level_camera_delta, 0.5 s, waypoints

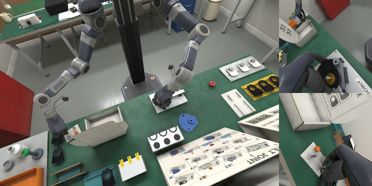R -543 742 199, -24 94 -24, 70 0 -71, 0, tips 15 38 124, 16 56 126, 6 44 68, -10 40 60, -22 40 55. L 68 735 393, 9 100 4, 96 -10 27, 96, tips 14 9 124, 24 -102 126, 6 -103 125, -10 -40 65, -21 -38 59. Base. Camera 778, -10 85 51, 99 11 0

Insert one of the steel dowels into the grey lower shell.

R524432509500499500500t501506499i501494498m500500498r500501499l500500499 L518440488496485499465t501479500i500505500m500520500r500500500l500499501 B500500500
